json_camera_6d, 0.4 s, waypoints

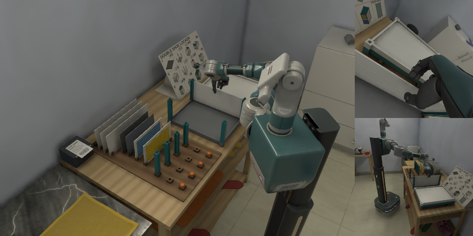R 223 -163 1850, 2 75 66, 57 -56 61, 35, tips 15 22 124, 24 72 125, 7 72 126, -10 41 65, -22 39 60. Base. Camera 2010, 0 -77 -64
{"arm": {"position": [0.223, -0.163, 1.850], "rotation": [-0.825, -0.360, 0.436, 0.565, -0.558, 0.607], "gripper": 0.035, "thumb": [0.015, 0.022, 0.124], "index": [0.024, 0.072, 0.125], "middle": [0.007, 0.072, 0.126], "ring": [-0.010, 0.041, 0.065], "little": [-0.022, 0.039, 0.060]}, "base": [0.000, 0.000, 0.000]}

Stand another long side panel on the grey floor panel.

{"arm": {"position": [0.169, -0.180, 1.810], "rotation": [-0.901, -0.271, 0.338, 0.433, -0.597, 0.675], "gripper": 0.035, "thumb": [0.015, 0.022, 0.124], "index": [0.024, 0.072, 0.125], "middle": [0.007, 0.072, 0.126], "ring": [-0.010, 0.041, 0.066], "little": [-0.021, 0.038, 0.059]}, "base": [0.000, 0.000, 0.000]}
